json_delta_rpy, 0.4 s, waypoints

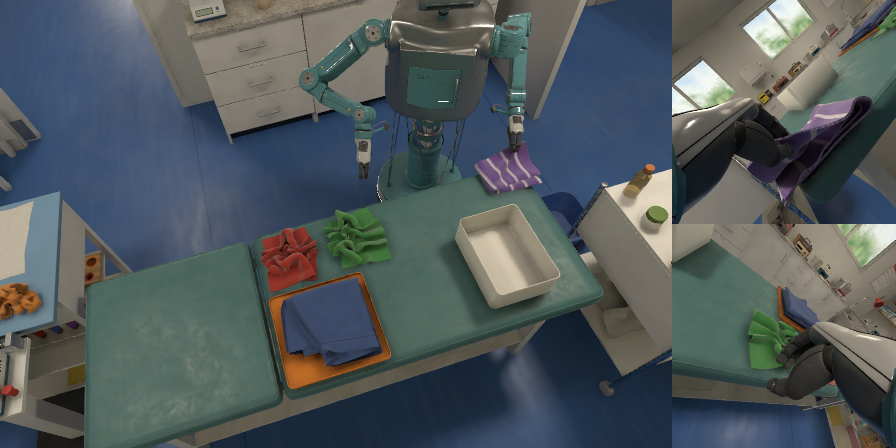R 464 -211 846, 10 1 -99, 99 6 10, 27, tips 15 26 124, 21 68 125, 4 68 125. L 185 358 768, 51 8 -85, -84 -13 -52, 0, tips 14 -43 122, 20 -56 126, 4 -54 124. Base. Camera 1589 16 2253, -52 -17 -84, -21 97 -7

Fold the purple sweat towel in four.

{"right": {"position": {"x": 0.0, "y": 0.1, "z": 0.1}, "thumb": {"thumb_x": 0.1, "thumb_y": 0.8, "thumb_z": 0.2}, "index": {"index_x": 0.0, "index_y": -0.2, "index_z": 0.0}, "middle": {"middle_x": 0.1, "middle_y": -0.9, "middle_z": -0.1}}, "left": {"position": {"x": -0.8, "y": -0.3, "z": -0.7}, "rotation": {"roll": -0.2, "pitch": 0.2, "yaw": -0.3}, "thumb": {"thumb_x": 4.5, "thumb_y": -25.1, "thumb_z": -12.7}, "index": {"index_x": -0.1, "index_y": 22.1, "index_z": -10.3}, "middle": {"middle_x": 0.7, "middle_y": 7.9, "middle_z": -3.9}}}
